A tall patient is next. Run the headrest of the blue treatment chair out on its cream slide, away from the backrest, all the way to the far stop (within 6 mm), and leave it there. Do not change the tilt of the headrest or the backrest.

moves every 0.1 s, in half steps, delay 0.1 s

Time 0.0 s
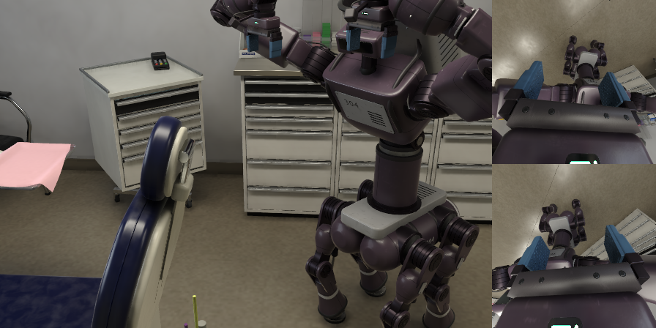C525 R513600673501600500436500577094e482579750 L575578586499600500437500578094e642575550

hold
L489512497498502504500
L468530491497506511500
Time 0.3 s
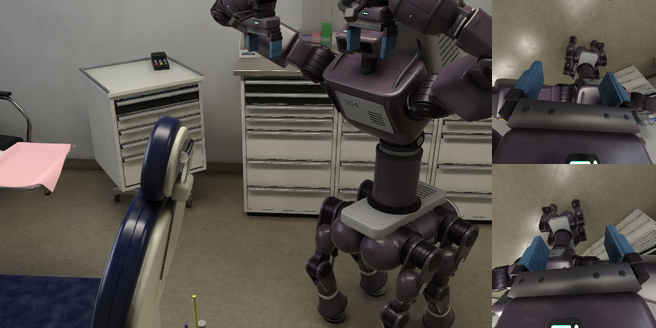C525 R513600673501600500436500577094e482579750 L574579586498600500437499578094e642575550

L446550484495510521500
L428564479493514528500
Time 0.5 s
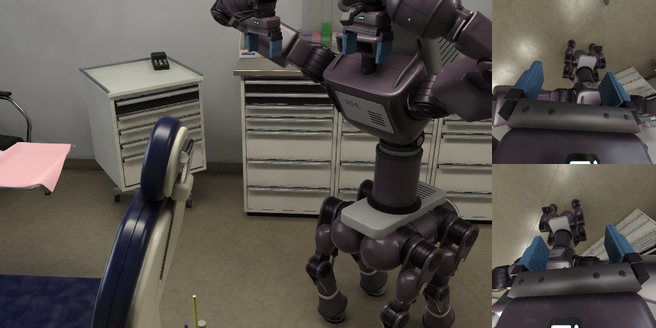C525 R513600673501600500436500577094e482579750 L570582585494600498439498579094e642576550

L419572476491516532500
L416574476490516533500e496526487
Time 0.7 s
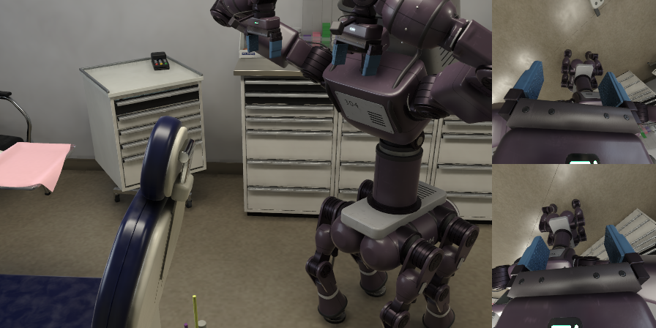C525 R513600673501600500436500577094e482579750 L562590583484599496444494583094e641579548

L418572477490516533500
L418572477490518533500
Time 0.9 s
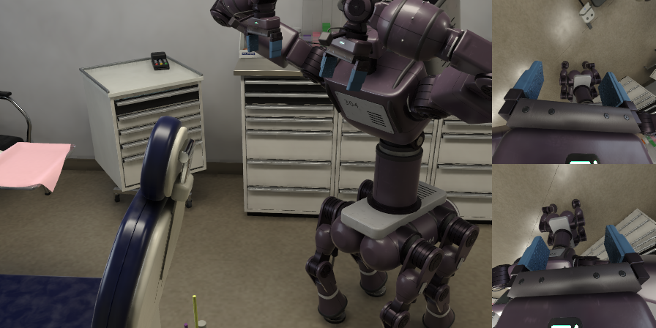C525 R513600673501600500436500577094e482579750 L552599580470595493451491587094e640583546

L418572477491518532500
L418574477491516532500
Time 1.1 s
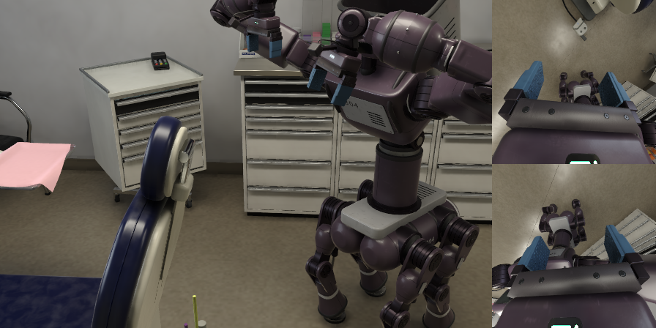C525 R513600673501600500436500577094e482579750 L545605578461592492456489589094e639585545

L416572478490516533500e485532486
L416572478490516533500e481532488
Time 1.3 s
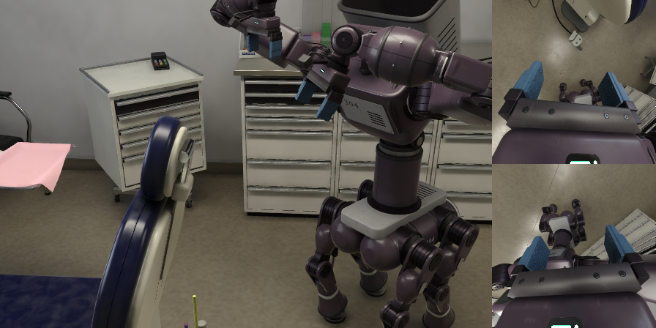C525 R513600673501600500436500577094e482579750 L537612575451587492462488592094e638588543

L418570477491518535500e478538487
L418574477491518535500e474544486
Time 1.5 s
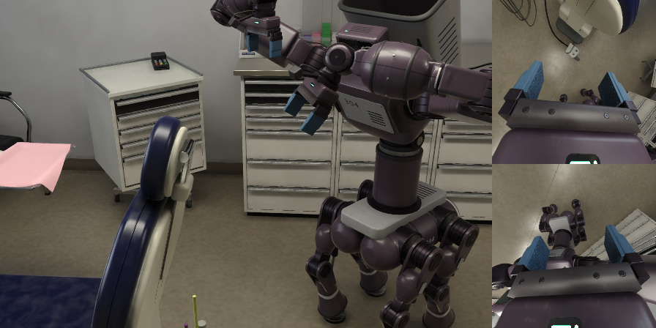C525 R513600673501600500436500577094e482579750 L528619573441580492470487594094e636591542

L418574477490516533500e470542487
L418572480491516532500
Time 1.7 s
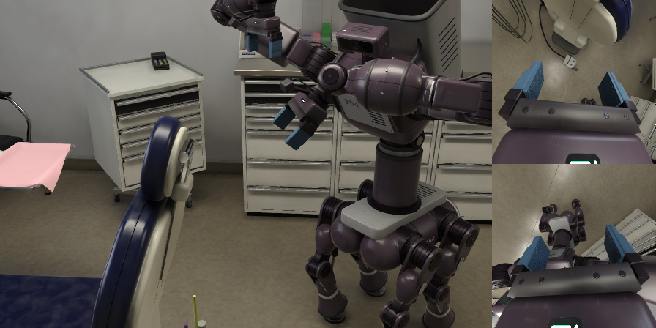C525 R513600673501600500436500577094e482579750 L520627570432573493477487597094e633596541

L419568479491516532500
L419568479491516535500
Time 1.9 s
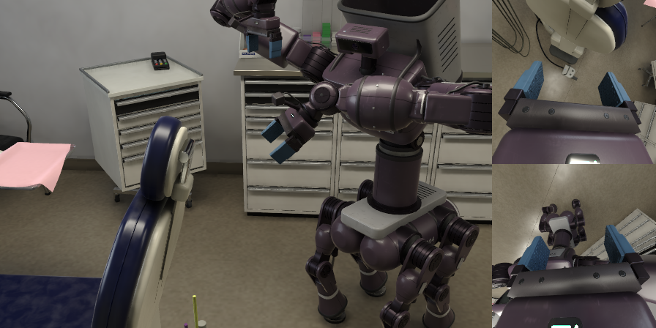C525 R513600673501600500436500577094e482579750 L511635568424565495484488598094e629600539

L419570479491516535500
L419572479490516533500
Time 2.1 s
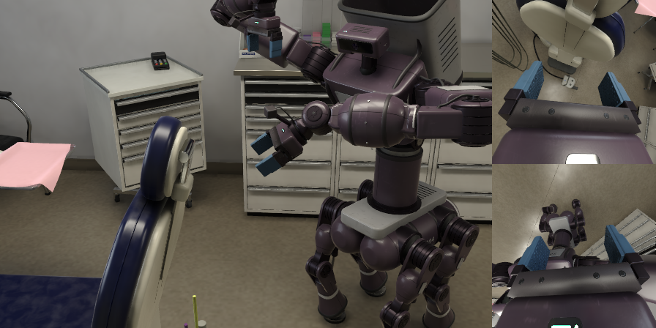C525 R513600673501600500436500577094e482579750 L503642566416555498491490599094e625606538

L418570477491516532500
L419568479491516532500
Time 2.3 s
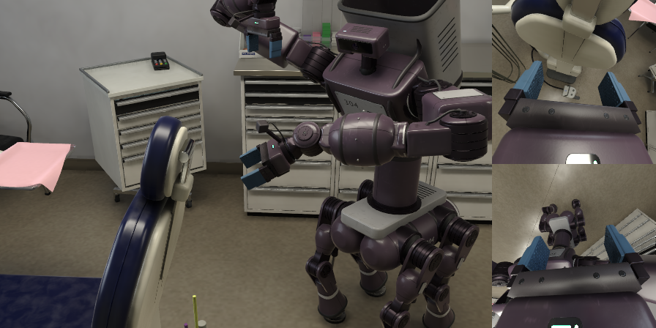C525 R513600673501600500436500577094e482579750 L494649564411545501498493600094e620614537

L429562480491516529500
L443554484493512525500e468606512
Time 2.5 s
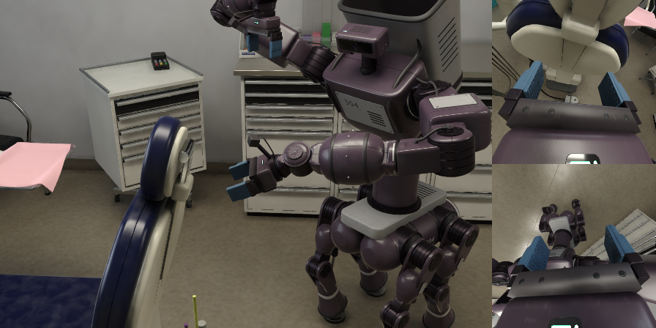C525 R513600673501600500436500577094e482579750 L486656562407535505504496600094e614624538

L462534488495508518500e481584512
L483516493e493546507
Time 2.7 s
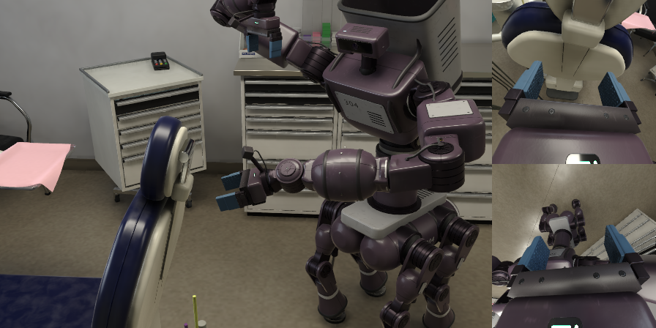C525 R513600673501600500436500577094e482579750 L480662560404527509509500600094e610638539

Le499512501
L500500500
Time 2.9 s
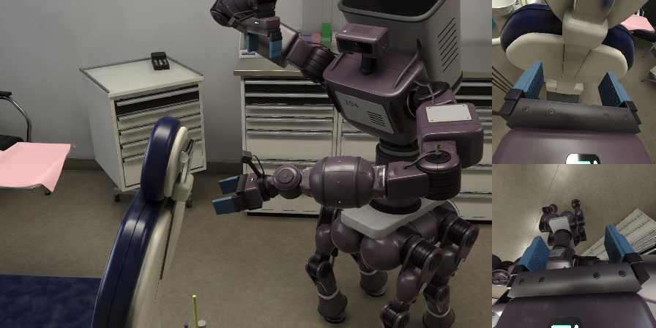C525 R513600673501600500436500577094e482579750 L480662560404526509510500600094e610639540

hold
L483508505
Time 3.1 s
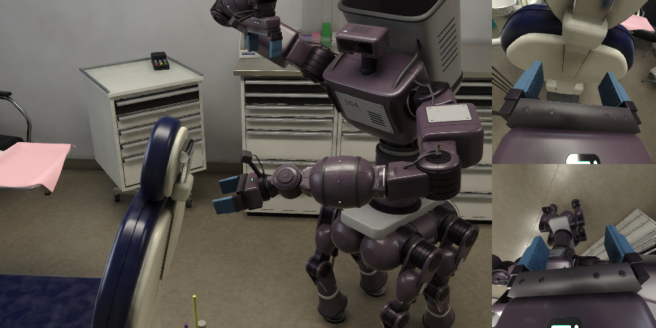C525 R513600673501600500436500577094e482579750 L480662560404526509509500600094e610639540

L458516510
L432526518e437534529
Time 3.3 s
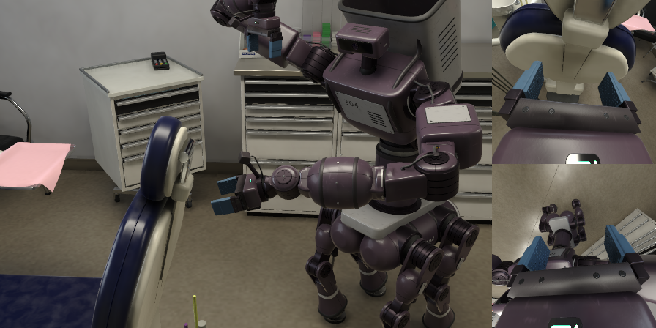C525 R513600673501600500436500577094e482579750 L478663560404526509509500600094e609640540

L420534518e423536537
L417534518501498501500e418524541
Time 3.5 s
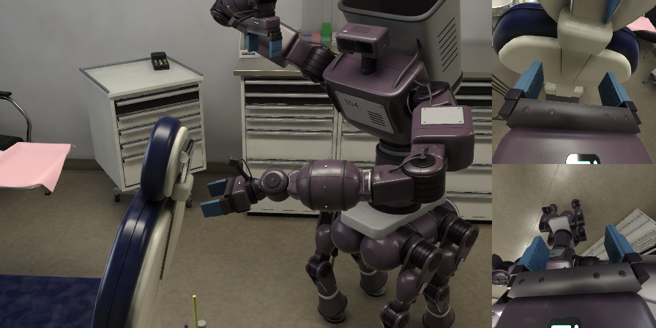C525 R513600673501600500436500577094e482579750 L470666562404526509510500600094e602642542

L421526514e423508540
L439518509e439500536
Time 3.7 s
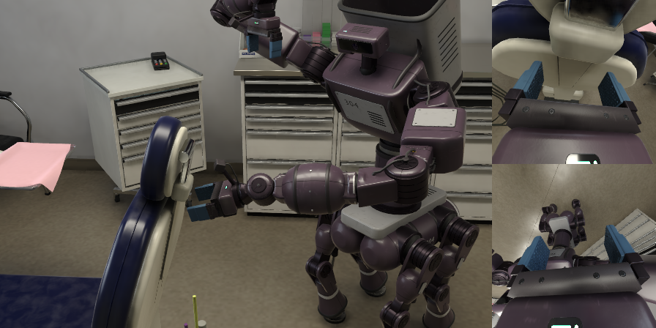C525 R513600673501600500436500577094e482579749 L461670564404526509509500600094e594645546

L457510503e459498526
L477504502
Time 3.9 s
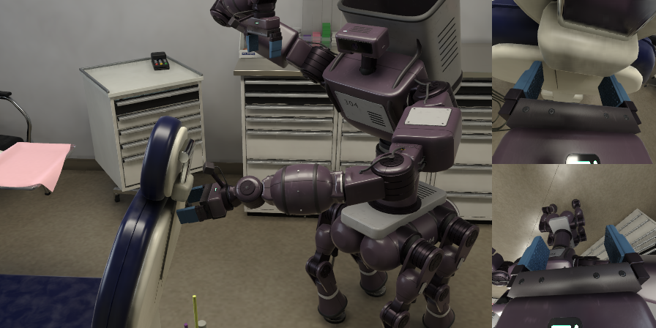C525 R513600673501600500436500577094e482579750 L456671565404525509509500600094e587645550

hold
hold
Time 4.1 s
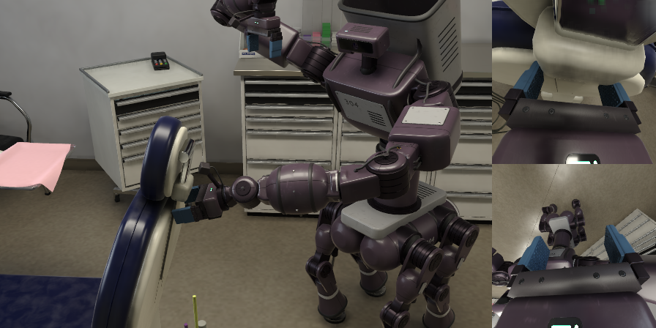C525 R513600673501600500436500577094e482579750 L454672565404525509509500600094e584645552

L500498497500500500461
hold
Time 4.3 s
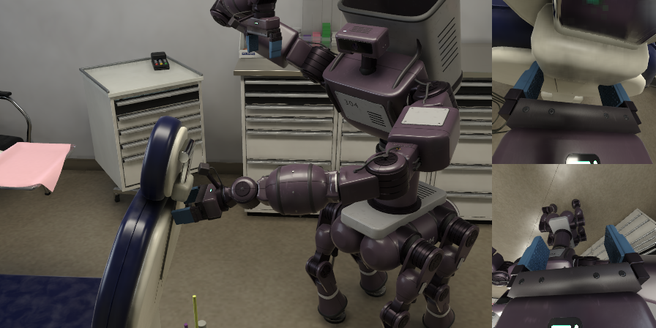C525 R513600673501600500436500577094e482579750 L454671565404525509509500600094e584645552

hold
hold
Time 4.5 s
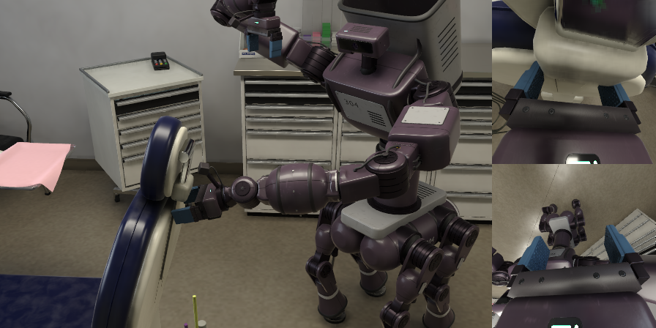C525 R513600673501600500436500577094e482579750 L454671565404525509509500600086e584645552

L500500500
hold
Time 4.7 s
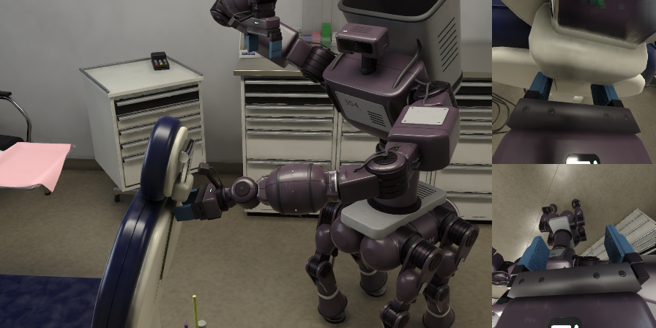C525 R513600673501600500436500577094e482579750 L453672565404525509509500600066e584645552

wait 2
L504484496
L507468496
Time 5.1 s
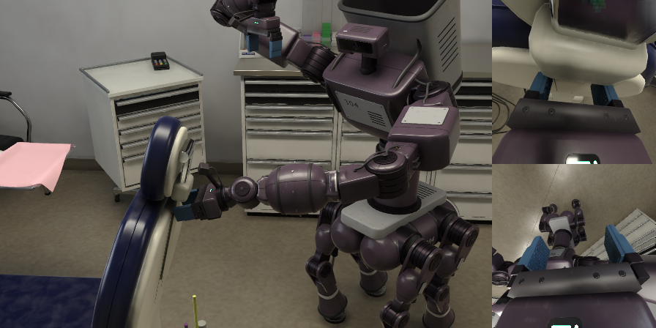C525 R513600673501600500436500577094e482579750 L453672565404525509509500600066e584645552

L514440495
L522408494
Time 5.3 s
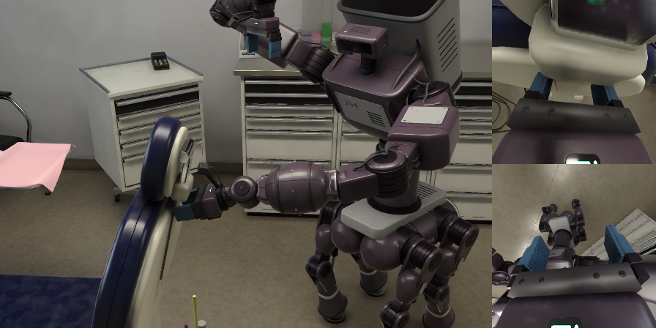C525 R512601673501600500436500577094e482580749 L454672565404528509510500600066e584641551

L532376493
L534362493
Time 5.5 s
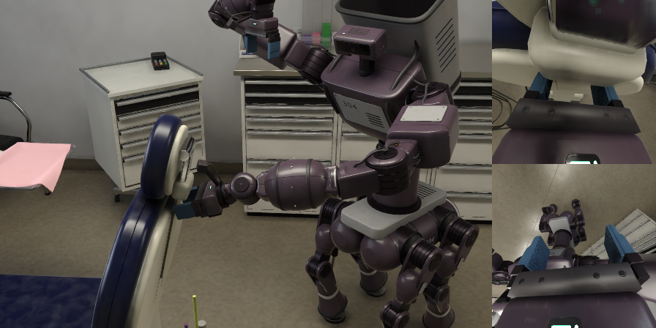C525 R512601673501600500436501577094e482580749 L454669565405529509510500600066e585639550

L534356493
L532368493
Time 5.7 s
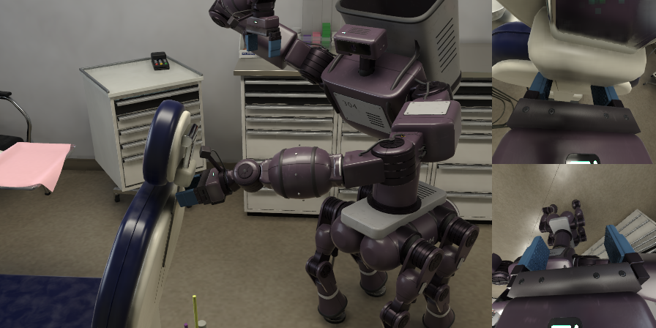C525 R512600673500600500436501577094e482579750 L457656565405529509510500600066e589627547

L527388494
L522410494
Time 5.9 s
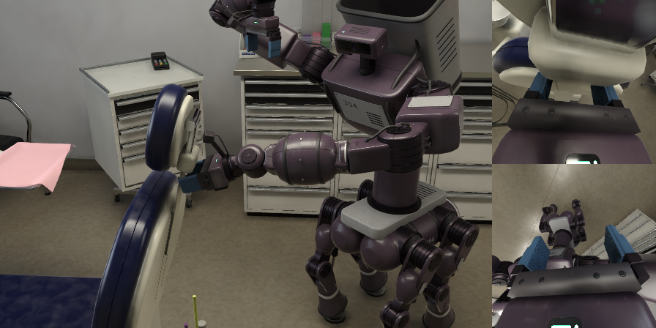C525 R512600673501600500436500577094e482579750 L459649565405529509510501600066e590623547

L517426495
L514436495
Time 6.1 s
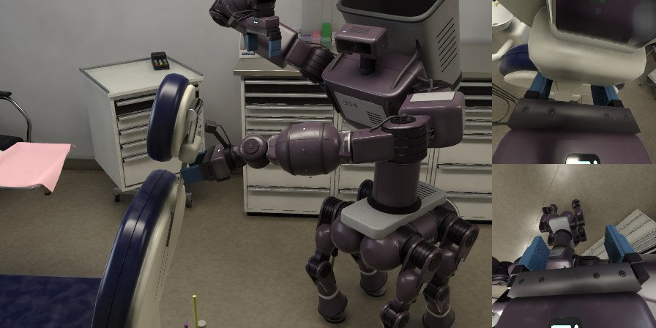C525 R512600673501600500436500577094e482579750 L461644564405529509510500600066e591619546

L513444496
hold
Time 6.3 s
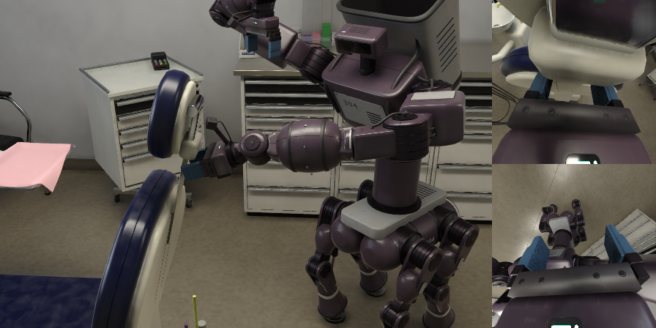C525 R512600673501600500436500577094e482579750 L461642564405529509510501600066e592618546

hold
hold
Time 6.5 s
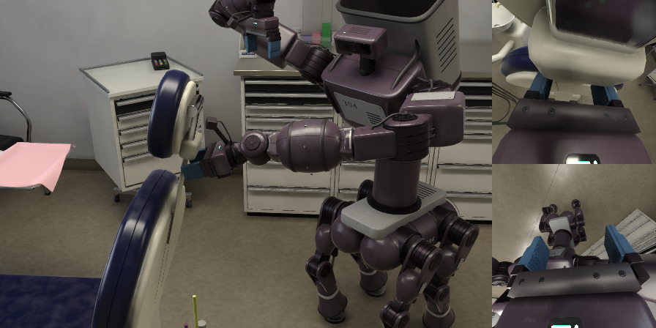C525 R512600673501600500436500577094e482579750 L461642564405529509510501600066e592618546

L507464496
L500496497502498509528
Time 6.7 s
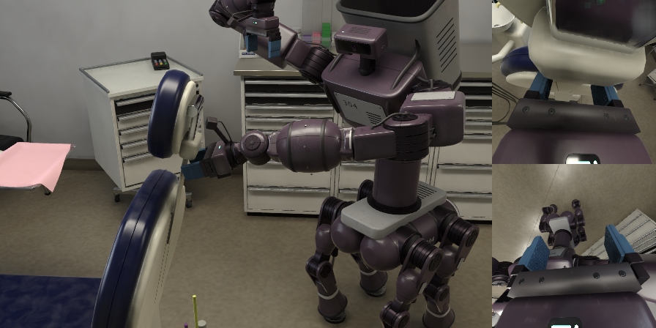C525 R512600673501600500436500577094e482579750 L461642564405529509510501600066e592618546

L499500496
L499502496
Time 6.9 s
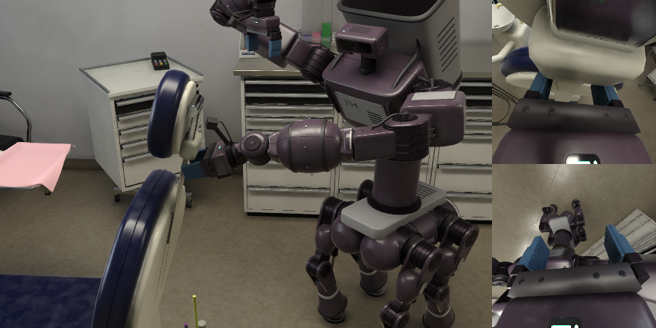C525 R513600673500600500436500577094e482578750 L461642564404527509510501600066e591619547

hold
hold
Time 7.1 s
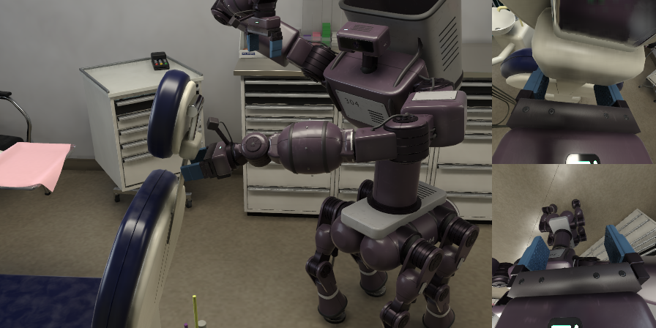C525 R513600673501600500436500577094e482579750 L461642564404526509509500600084e591620546

hold
L504488502
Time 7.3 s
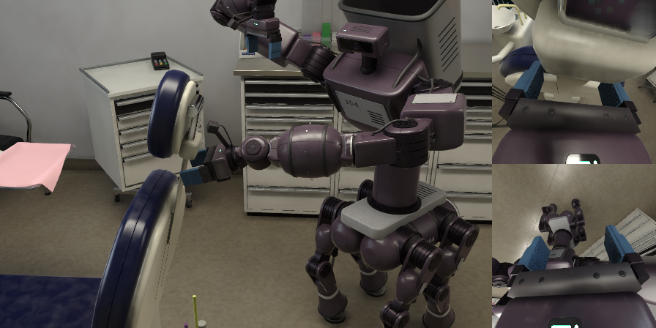C525 R513601673501600500436500577094e482579750 L461644564404526509509500600094e591623546

L520486501
L540484497
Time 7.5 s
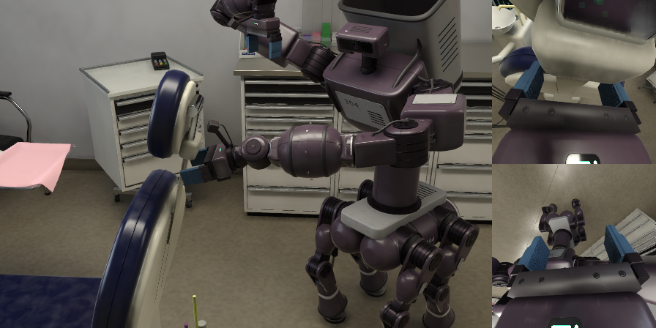C525 R513601673501600500436500577094e482579750 L461643564404526509509500600094e591623546

L564474494
L583468493
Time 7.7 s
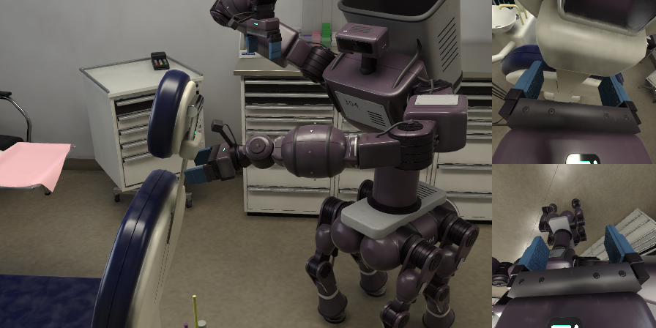C525 R512601673501600500436500577094e482579750 L465643564404526508509500600094e595623544

L594468494
L592470492
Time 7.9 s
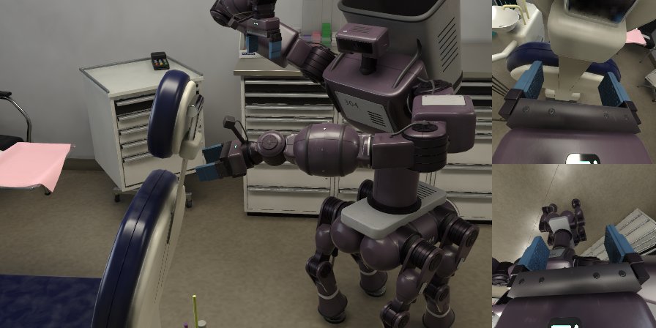C525 R513601673501600500436500577094e482579750 L475639563404526508508500600094e607622540

L575474494
L554480497
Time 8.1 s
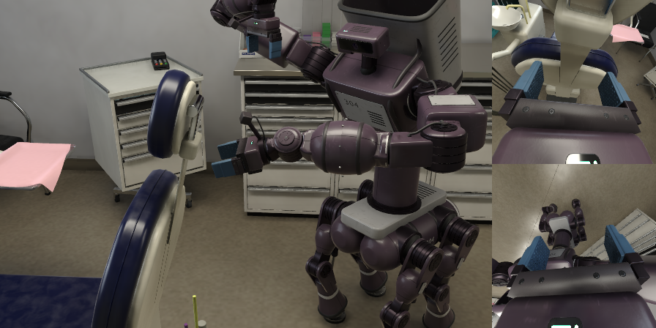C525 R513601673501600500436500577094e482579750 L485637562404526508508500600094e616620538

L528488499
hold
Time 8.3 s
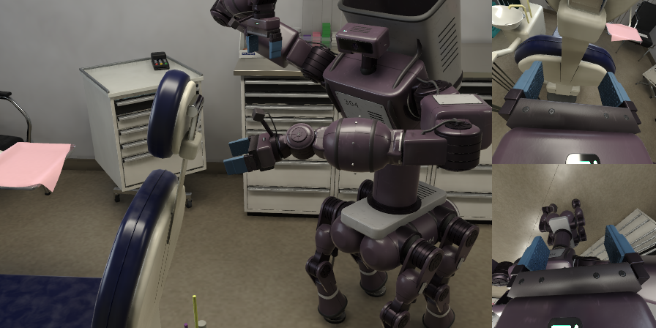C525 R513601673501600500436500577094e482579750 L488636562404526508508500600094e618620537

hold
hold
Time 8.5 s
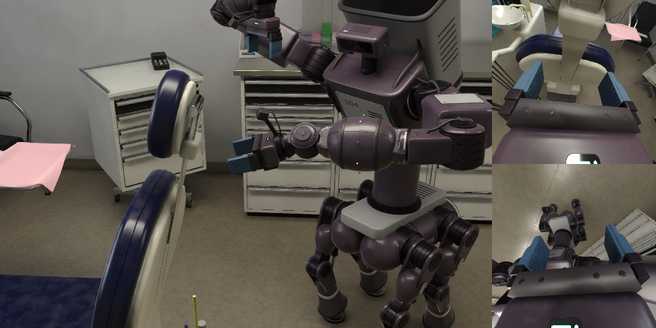C525 R513601673501600500436500577094e482579750 L490635561404526508508500600094e619619537

hold
hold
